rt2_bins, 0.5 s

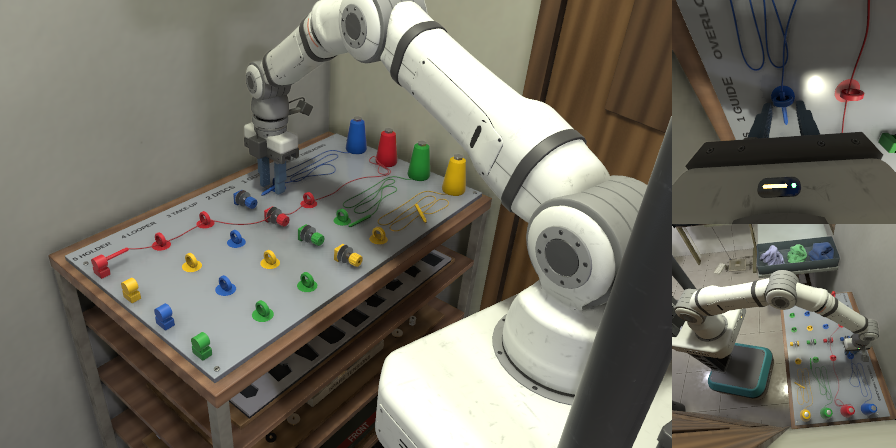R 763 26 17, 0 0 -100, -97 -26 0, 35. Base. Camera -237 520 649, 70 -46 -55, -53 -85 2

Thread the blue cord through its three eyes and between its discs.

0 127 128 126 128 128 130 253 128 128 128
